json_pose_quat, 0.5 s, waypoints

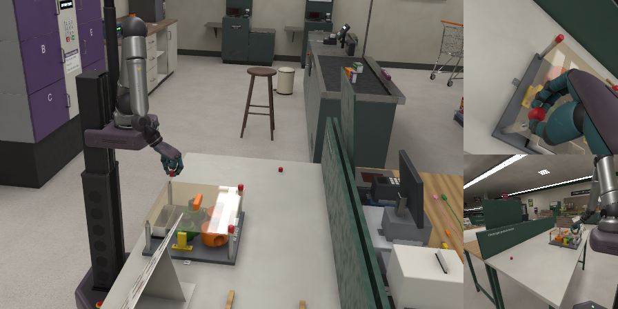R 303 -218 176, 0 0 -100, 100 0 0, 14, tips 15 32 124, 23 60 125, 6 61 125, -10 43 56, -22 42 51. Base. Camera 721 -1766 964, -10 91 -40, 99 13 4
{"arm": {"position": [0.303, -0.218, 0.176], "rotation": [0.001, 0.708, 0.706, -0.001], "gripper": 0.014, "thumb": [0.015, 0.032, 0.124], "index": [0.023, 0.060, 0.125], "middle": [0.006, 0.061, 0.125], "ring": [-0.010, 0.043, 0.056], "little": [-0.022, 0.042, 0.051]}, "base": [0.000, 0.000, 0.000]}

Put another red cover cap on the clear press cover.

{"arm": {"position": [0.295, -0.224, 0.163], "rotation": [-0.001, 0.706, 0.708, -0.002], "gripper": 0.000, "thumb": [0.015, 0.048, 0.119], "index": [0.023, 0.053, 0.123], "middle": [0.006, 0.053, 0.122], "ring": [-0.010, 0.042, 0.056], "little": [-0.021, 0.041, 0.052]}}
